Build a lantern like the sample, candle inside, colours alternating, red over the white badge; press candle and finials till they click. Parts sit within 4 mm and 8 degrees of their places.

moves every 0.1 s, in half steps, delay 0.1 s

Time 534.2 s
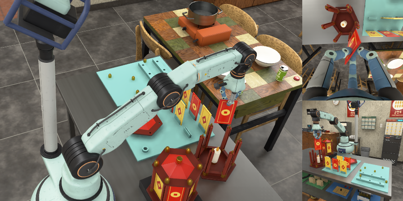C543 R604746524501600500509500600000t500490646i506504646m494504646e528699483

R504528509
R501524506498500502500
R497522503
R500524500
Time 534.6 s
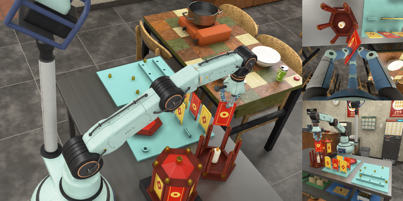C543 R604752526498600500509500600000t500490646i506504646m494504646e530703484

R502526500
R500528500
R500518500
hold
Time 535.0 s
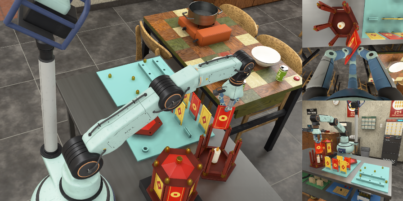C543 R604758526498600500509501600000t500490646i506504646m494504646e529702484

hold
hold
R498518500
R498540502
R500560502
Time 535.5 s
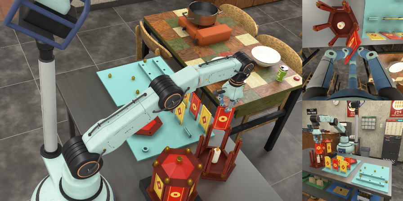C543 R604759526498600500509501600000t500490646i506504646m494504646e529701484

R502574500
R500582500
R500584500
R500578500
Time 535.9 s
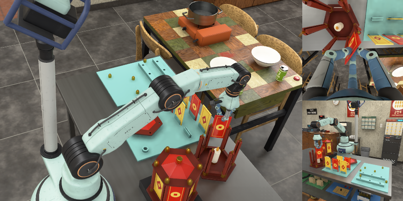C543 R604775526498600500509501600000t500490646i506504646m494504646e530702484

R500568500
R500550500
R500534500
R500518500
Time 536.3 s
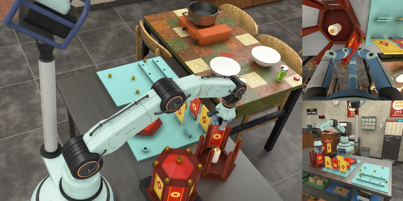C543 R604790526498600500509501600000t500490646i506504646m494504646e531706485

Rt500515492
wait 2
R500504500t500508496i490494494m509494494
R500502500t500499500i499500500m501500500
Rt500498500i502501500m498501500
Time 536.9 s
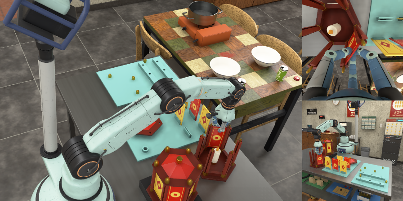C543 R604792526498600500509500600001t500489646i506504646m494505646e531706485

Rt500496500i504502500m497502500
Rt500494500i507503500m494503500
R500498500t500494500m494503500
Rt500498500i505502500
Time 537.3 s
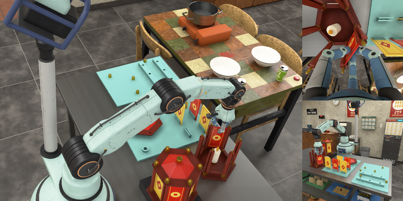C543 R604792526498600500509500600011t500484646i511507646m490507646e531707485

hold
R500490500t500495500i507504500m493503501
R500474500
R500448502
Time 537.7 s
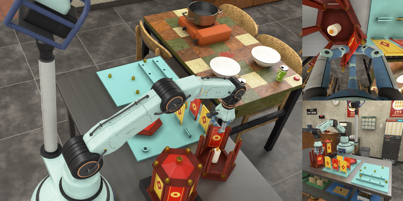C543 R604790526498600500509501600022t500480646i516510646m484510646e531706485

R497424503500502500500i502501500
R489418512500506500500
R478426524500510500500
R464452541500520500500
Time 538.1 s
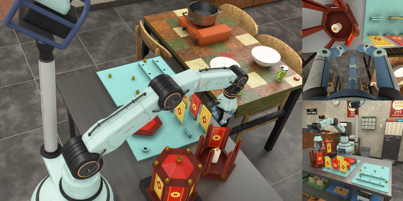C543 R602774528498600500512500599029t500477646i519511646m481511647e529702485

R451484557500532500500
R442510567500542500500
R439524573500550500500
R435530574500554500500
